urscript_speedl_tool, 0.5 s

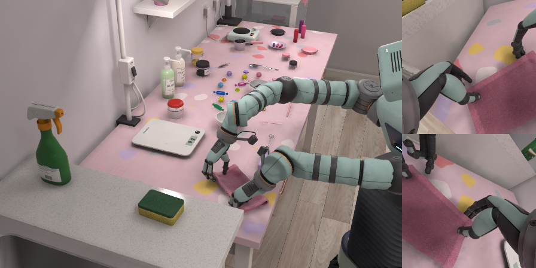R 62 895 1102, 14 99 2, -86 13 -50, 30, tips 12 18 104, 19 59 106, 3 62 106. L 120 896 975, -4 92 40, 86 -17 47, 18, tips 13 -18 104, 13 -61 106, 5 -36 61. Camera 917, 0 56 83, 100 -1 0

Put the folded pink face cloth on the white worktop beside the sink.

speedl(in_tool([0.001, 0.017, 0.000, 0.00, 0.00, 0.00]), a=5) # right
rq_move(139) # right
set_thumb([-0.001, 0.004, 0.000]) # right
set_index([0.000, 0.000, 0.000]) # right
set_middle([0.000, 0.000, 0.000]) # right
speedl(in_tool([0.002, -0.017, 0.000, 0.00, 0.00, 0.00]), a=5) # left
rq_move(183) # left
set_thumb([0.000, -0.003, 0.002]) # left
set_index([-0.001, 0.004, 0.001]) # left
set_middle([0.000, 0.000, 0.000]) # left
